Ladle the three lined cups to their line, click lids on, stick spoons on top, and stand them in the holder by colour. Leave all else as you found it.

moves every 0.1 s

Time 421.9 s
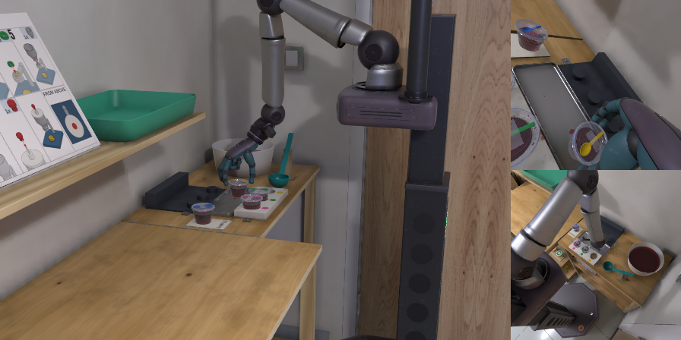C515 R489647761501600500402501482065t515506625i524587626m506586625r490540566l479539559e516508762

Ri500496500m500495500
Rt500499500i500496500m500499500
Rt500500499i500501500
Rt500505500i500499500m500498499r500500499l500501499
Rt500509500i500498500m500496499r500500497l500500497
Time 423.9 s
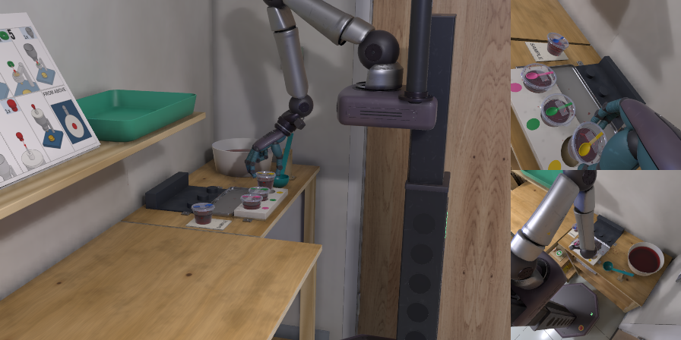C515 R510640757500600500402500482060t515508624i524583626m506582626r490542558l479541552e519503762

Re499503501
hold
hold
R501501500
R502504500501500500500
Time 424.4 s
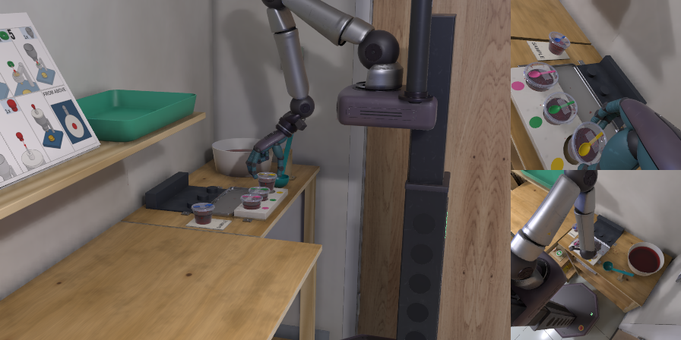C515 R511640757500600500402500482060t515508624i524583626m506582626r490542557l479541552e518504763

R502509500
R502512500
R501514500
R500512500
R501510500
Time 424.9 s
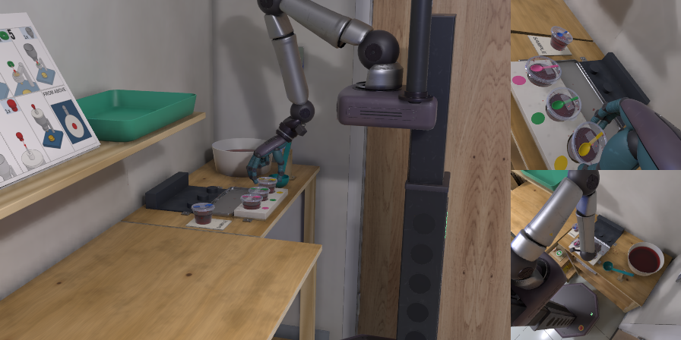C515 R511645757500600501402500482060t515508624i524583626m506582626r490542557l479541552e516509763

R501506500
hold
hold
hold
hold
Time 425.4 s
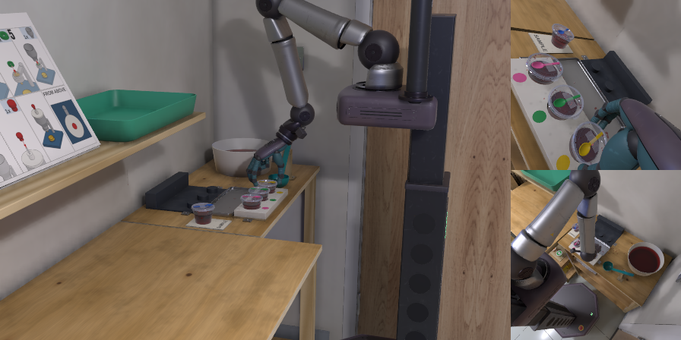C515 R511646757500600501402500482060t515508624i524583626m506582626r490542557l479541552e515510764

Rt500504500i500498500m500498500
Rt500501500i500499500m500499500
Rt500498500i500502500m500502500
Rt500496500i500504500m500504500
Rt500492500i500510500m500511500r500499502l500499501
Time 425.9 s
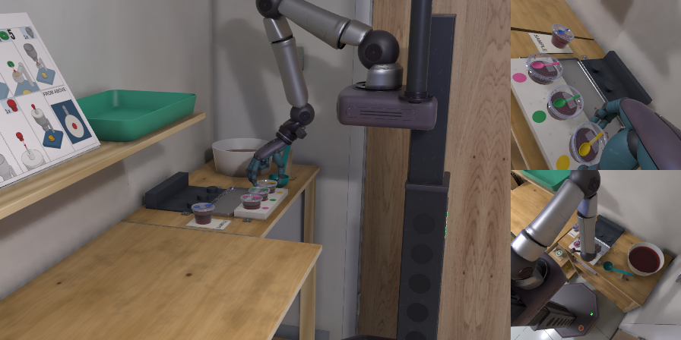C515 R511646757500600501402500482064t515506624i524585626m506584626r490542557l479541552e515510764

Rr500499504l500500503
Rt500497500l500499503
hold
R501498500r500500502l500500502
R501496500l500500502
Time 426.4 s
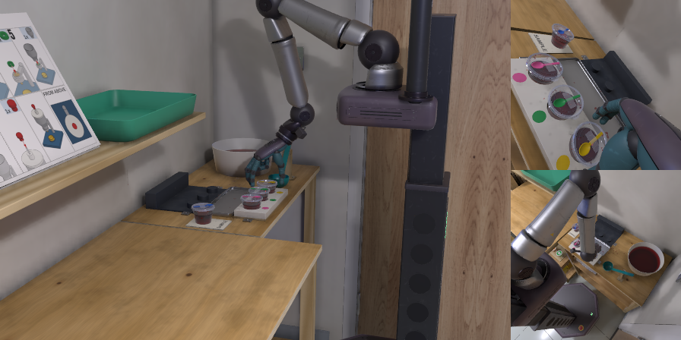C515 R511646757500600501402500482079t515500624i524594626m506594626r490541562l478540556e515510764

R501491500r500500502
R501484500r500500502l500500502
R502475500
R504466500r500500502
R506458499l501500501
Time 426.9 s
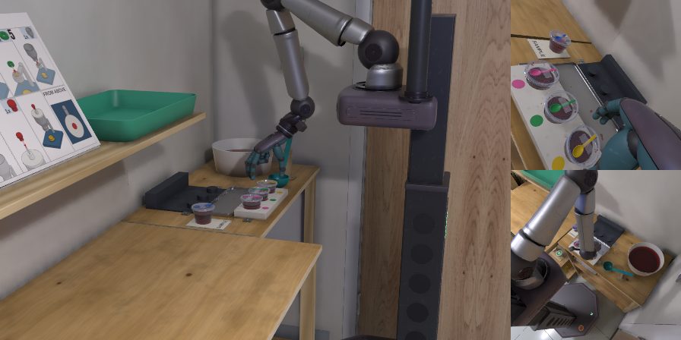C515 R511640757500600501402500482079t515500624i524594626m506594626r490541564l478540558e518503762

R509452498
R510450497r500499501
R511453497l500499501
R510460497
R509471497
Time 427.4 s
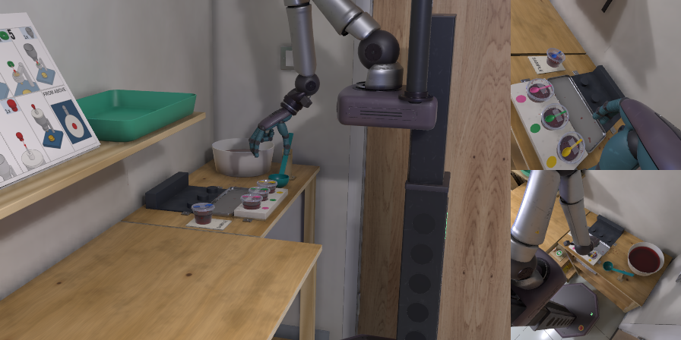C515 R515621756500600501402500482079t515500624i524594626m506594626r490540566l479539560e532483758

R506481498
hold
hold
hold
R501499500
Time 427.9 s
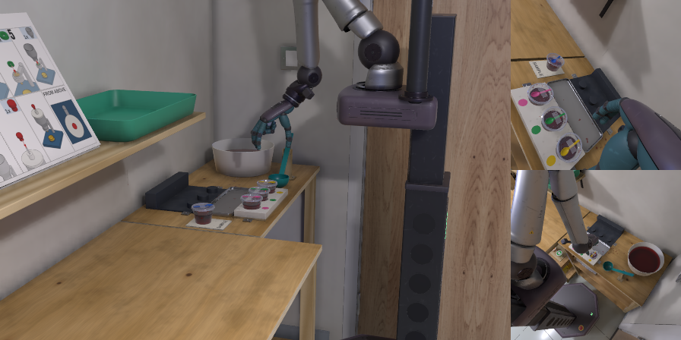C515 R516617756500600501402500482079t515500624i524594626m506594626r490540566l479539560e537478756

hold
hold
hold
hold
hold
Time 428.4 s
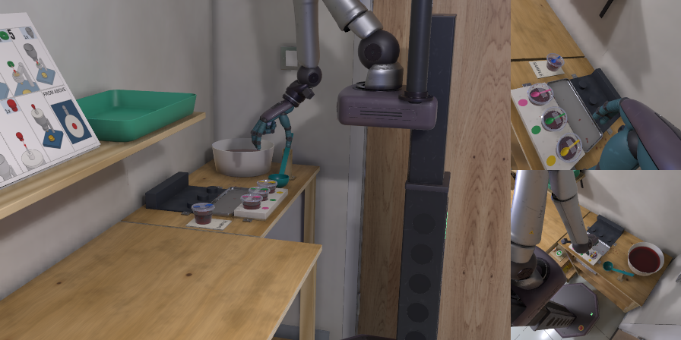C515 R516616756500600501402500482079t515500624i524594626m506594626r490540566l479539560e537478756

hold
hold
hold
hold
hold
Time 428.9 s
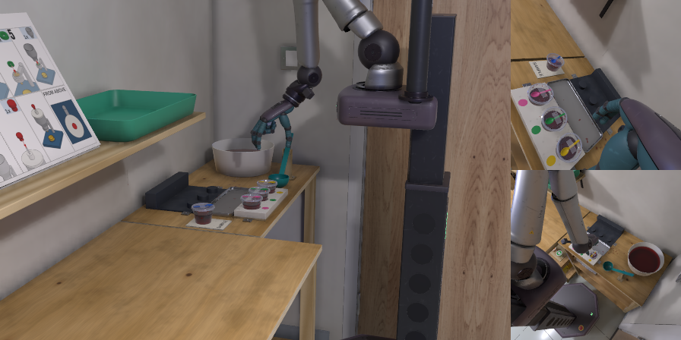C515 R516616756500600501402500482079t515500624i524594626m506594626r490540566l479539560e537478756

hold
hold
hold
hold
hold
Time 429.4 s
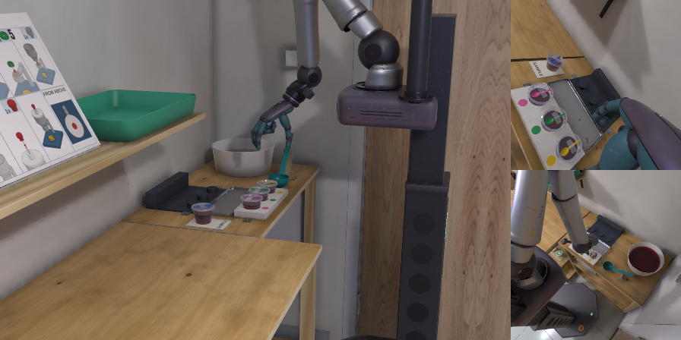C515 R516616756500600501402500482079t515500624i524594626m506594626r490540566l479539560e537478756

done
